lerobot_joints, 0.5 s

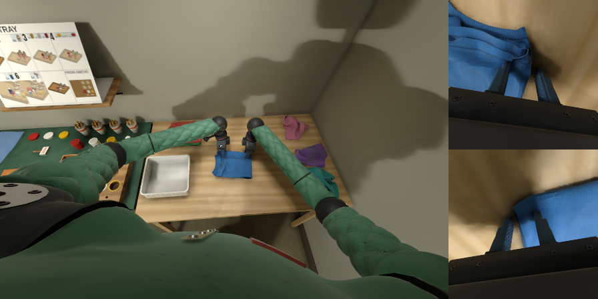R joints 30 13 -49 79 43 -97 -58, 693 14 799, -23 9 -97, -96 -21 21, 36. L joints 35 35 -64 89 62 -80 -35, 670 146 800, -19 -18 -96, 96 15 -22, 41. Torso joints 933. Base. Camera 131 19 1679, 53 13 -84, 23 -97 0
{"right_j1.pos": 29.8, "right_j2.pos": 12.6, "right_j3.pos": -49.3, "right_j4.pos": 78.9, "right_j5.pos": 42.7, "right_j6.pos": -96.6, "right_j7.pos": -57.6, "right_grip.pos": 32, "left_j1.pos": 35.5, "left_j2.pos": 34.7, "left_j3.pos": -63.5, "left_j4.pos": 89.0, "left_j5.pos": 62.5, "left_j6.pos": -80.4, "left_j7.pos": -35.2, "left_grip.pos": 37, "t1.pos": 932.6, "forward.pos": 0.0, "left.pos": 0.0, "turn_left.pos": 0.0}

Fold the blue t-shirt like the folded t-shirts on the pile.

{"right_j1.pos": 29.5, "right_j2.pos": 12.8, "right_j3.pos": -49.2, "right_j4.pos": 79.1, "right_j5.pos": 42.9, "right_j6.pos": -96.3, "right_j7.pos": -57.7, "right_grip.pos": 23, "left_j1.pos": 35.3, "left_j2.pos": 34.6, "left_j3.pos": -63.7, "left_j4.pos": 89.0, "left_j5.pos": 62.5, "left_j6.pos": -80.4, "left_j7.pos": -35.5, "left_grip.pos": 25, "t1.pos": 931.8, "forward.pos": 0.1, "left.pos": -0.1, "turn_left.pos": 0.0}
